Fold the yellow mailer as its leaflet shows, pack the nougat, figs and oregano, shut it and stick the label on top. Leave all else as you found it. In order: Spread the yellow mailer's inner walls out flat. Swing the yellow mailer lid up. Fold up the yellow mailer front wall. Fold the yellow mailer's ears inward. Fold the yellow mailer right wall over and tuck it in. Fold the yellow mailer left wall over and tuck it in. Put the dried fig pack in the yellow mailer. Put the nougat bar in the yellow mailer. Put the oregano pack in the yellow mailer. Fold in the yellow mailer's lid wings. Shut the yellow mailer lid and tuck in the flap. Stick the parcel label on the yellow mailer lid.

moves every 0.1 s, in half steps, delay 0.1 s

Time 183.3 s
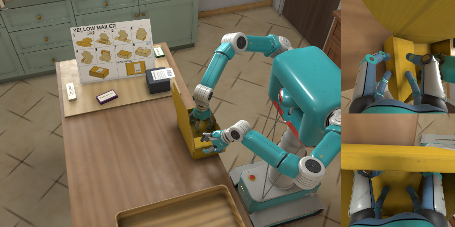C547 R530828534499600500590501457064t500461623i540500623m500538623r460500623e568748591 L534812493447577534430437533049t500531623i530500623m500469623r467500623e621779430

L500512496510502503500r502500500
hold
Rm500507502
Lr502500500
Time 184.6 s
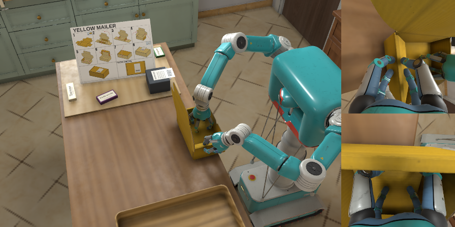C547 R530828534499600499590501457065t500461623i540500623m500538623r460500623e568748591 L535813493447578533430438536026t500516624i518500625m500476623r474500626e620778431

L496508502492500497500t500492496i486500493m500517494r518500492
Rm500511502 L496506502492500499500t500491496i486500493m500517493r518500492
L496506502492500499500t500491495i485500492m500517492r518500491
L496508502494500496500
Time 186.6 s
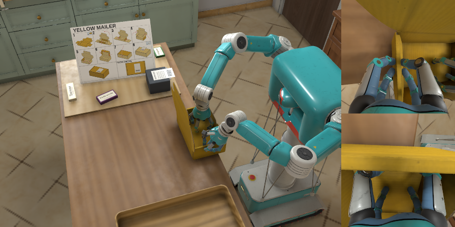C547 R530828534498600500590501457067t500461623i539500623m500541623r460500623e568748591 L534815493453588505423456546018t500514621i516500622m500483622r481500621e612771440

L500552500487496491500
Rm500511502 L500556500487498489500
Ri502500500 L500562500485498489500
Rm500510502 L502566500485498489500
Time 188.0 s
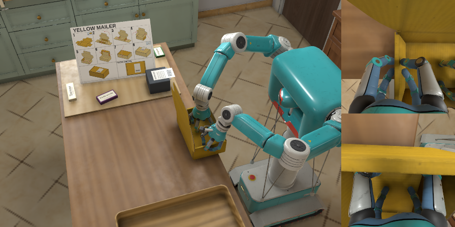C547 R530828534499600499590500457068t500461623i539500623m500542623r460500623e567748592 L534816494459591491419467548032t500523622i522500622m500477622r477500622e607768447

L496502504496500500500t500508500r487500501
Rm500505502 Li505500500m500496500r491500500
Ri502500501m500505502 L500500504i500500501r494500500
Rr501500500 L498502504498500498500i499500500m500501500
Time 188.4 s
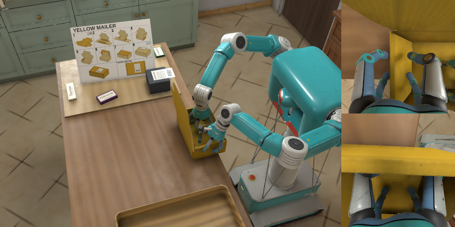C547 R530828534499600499590500457068t500461623i540500623m500542623r460500623e567748592 L534816495459590490419469549058t500535623i536500623m500464623r462500623e606768448

Rm500504502 L498502504r499500500
L498502504i499500500m500501500r501500501
Rm500503502 L498504504498498500500r502500501
L498508502m500501500r503500501
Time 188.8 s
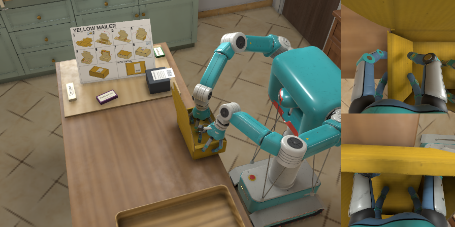C547 R530828534499600499591500458068t500461623i540500623m500542623r461500623e567748592 L534816496460591488418470549057t500535623i536500623m500464623r460500623e605768450

Rm500502502 L498512502500500500500r504500500
Ri501500501 L498516500i498500500r505500500
L498514500m500502500
Rm500501501 L500508500r504500499
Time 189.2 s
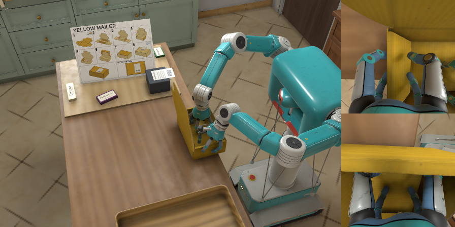C547 R530828534499600499591500458068t500461623i540500623m500542623r461500623e567748592 L533819496460591488418470549057t500535623i535500623m500464623r463500624e605769450

Li498500499
hold
Rm500500501
Lt500497500i499500500m500501500r505500500
Rm500499501 Lt500496500i500500501m500500501
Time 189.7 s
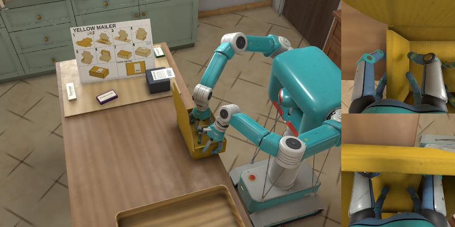C547 R530828534499600499591501458068t500461623i540500623m500542623r461500623e567748591 L533820496460591488418470549056t500535623i535500623m500465623r465500623e605769450

Rr499500500 Lt500496500i500500501m500499500r505500500
Rm500498501 Lt500496501i499500500m500501500r505500500
Ri500500501 L498500498t500496501m500501500r506500500
Lt500495500i499500499
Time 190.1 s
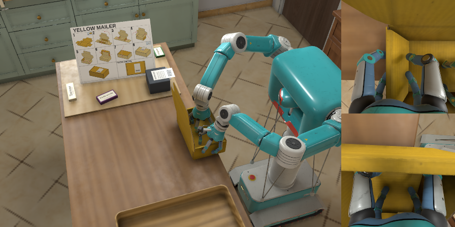C547 R530828534499600499591501458068t500461623i540500623m500542623r460500623e567748591 L534820496460591488418470549053t500530623i536500624m500464623r467500624e605769450

Rm500497501 Lt500494500r507500500
Lt500494500r507500500
Rm500496501 Lt500495500r507500499
Ri499500500 Lt500494500r508500499
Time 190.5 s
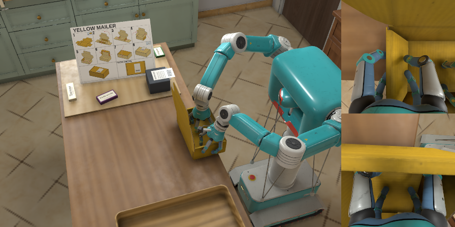C547 R530828534499600500591501458068t500461623i540500623m500542623r460500623e567748591 L533820496460591488418470549045t500523624i536500623m500464624r472500624e605769450

Lt500494500r508500499
Rm500495501 Lt500494500r508500499
Lt500494500r503500499
Rm500495501 Lt500494500
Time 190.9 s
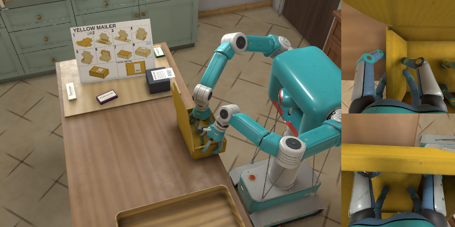C547 R530828534499600499591501458068t500461623i540500623m500541623r460500623e567748591 L533820496460591488418470549039t500517624i536500623m500464624r476500624e605769450

Rr501500500 Lt500497499r504500498
Rm500494501 L500500500t500488493i481500495m500520494r521500491
Lt500478484i465500484m500536483r534500478
Lt500476482i461500479m500540478r534500476
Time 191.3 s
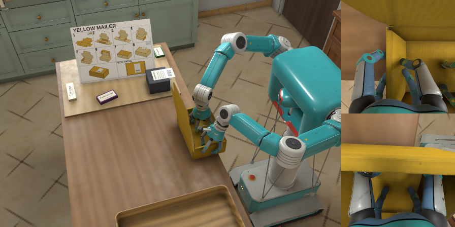C547 R530828534499600499591500458067t500461623i540500623m500541623r460500623e567748592 L533820496460591488418470549027t500509621i531500622m500468623r486500621e605769450

Lt500479484i461500477m500540476r530500477
Rm500494501 L500498502t500480484i461500476m500540475r529500477
L500498504m501538475r525500480
Rm500494501 L501498508t500483487i472500482m501529481r525500478
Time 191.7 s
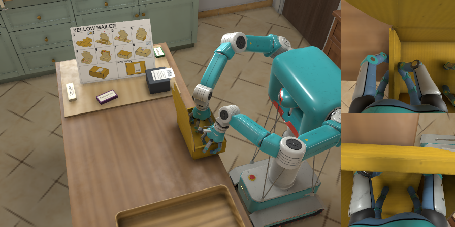C547 R530828534499600499591500458066t500461623i540500623m500540623r461500623e567748592 L533820494460591487418470548012t500504618i521500620m500478620r494500617e605769449

Ri498500501 L501496508t500483486i476500485m501525484
Rr499500501 L502496504t500482485i474500483m500527482
hold
L502498502
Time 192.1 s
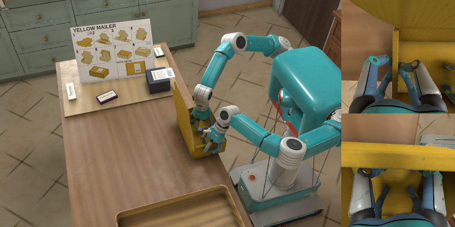C547 R530828534499600499591501458066t500461623i540500623m500539623r461500623e568748592 L534820494459591487418470548011t500505618i519500619m500481619r493500617e605769449

Rm500496501 L502496500
L504496498
Ri498500500 L504496496
Rr498500500 L504496494
Rm500496500
